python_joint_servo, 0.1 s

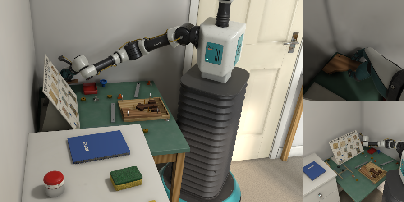R joints 2 63 62 19 -70 134, 305 -825 47, 36 -34 -87, -69 -72 0, 38, tips 16 28 123, 23 80 126, 6 83 126, -10 43 56, -22 41 51. Torso joints 294. Base. Camera 1699 440 978, -79 -38 -49, -46 89 6
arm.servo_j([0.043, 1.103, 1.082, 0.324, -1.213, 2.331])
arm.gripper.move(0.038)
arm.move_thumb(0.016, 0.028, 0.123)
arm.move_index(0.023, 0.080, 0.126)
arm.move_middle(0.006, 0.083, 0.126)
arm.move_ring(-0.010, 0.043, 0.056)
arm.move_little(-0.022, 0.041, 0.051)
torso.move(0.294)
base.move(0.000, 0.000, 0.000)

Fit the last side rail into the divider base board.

arm.servo_j([-0.025, 1.151, 1.147, 0.382, -1.235, 2.376])
arm.gripper.move(0.023)
arm.move_thumb(0.016, 0.045, 0.118)
arm.move_index(0.023, 0.078, 0.126)
arm.move_middle(0.006, 0.067, 0.122)
arm.move_ring(-0.010, 0.044, 0.056)
arm.move_little(-0.021, 0.041, 0.051)
